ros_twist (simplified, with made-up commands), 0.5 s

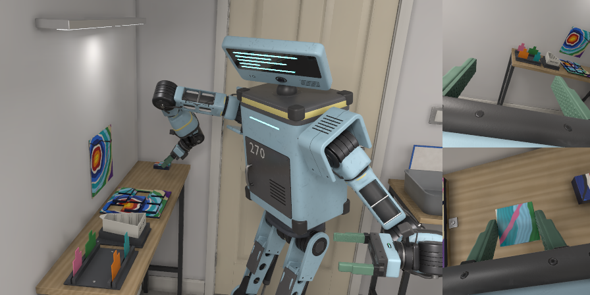R 213 -619 88, 55 -40 -73, -58 -82 1, 54. L 230 506 258, 77 -63 -7, -63 -78 5, 110. Base. Camera 919 1077 782, -49 -82 -31, -87 50 5

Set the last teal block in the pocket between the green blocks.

right_twist: {linear: {x: 0.159, y: 0.142, z: 0.000}, angular: {x: 0.00, y: 0.00, z: 0.00}}
right_gripper: {position: 0.044}
left_twist: {linear: {x: 0.000, y: 0.000, z: 0.000}, angular: {x: 0.00, y: 0.00, z: 0.00}}
left_gripper: {position: 0.110}
cmd_vel: {linear: {x: 0.000, y: 0.000}, angular: {z: 0.000}}
